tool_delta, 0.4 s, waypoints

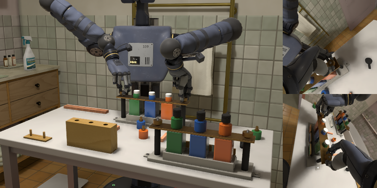R -75 301 1282, 1 100 0, 56 -1 -83, 19, tips 14 29 124, 24 62 125, 7 63 125, -10 43 56, -22 42 51. L 163 301 1180, 0 100 0, -48 0 -88, 19, tips 15 -30 124, 24 -63 125, 6 -64 125, -10 -42 56, -22 -42 51. Base. Camera 1277, 0 24 97, 100 0 0

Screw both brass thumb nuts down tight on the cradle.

R502499500500500500486t505522492i498489496m499490496r500500500l500500500 L502498500500501503485t502479493i499509497m500509496r501501500l501501500 B500500500
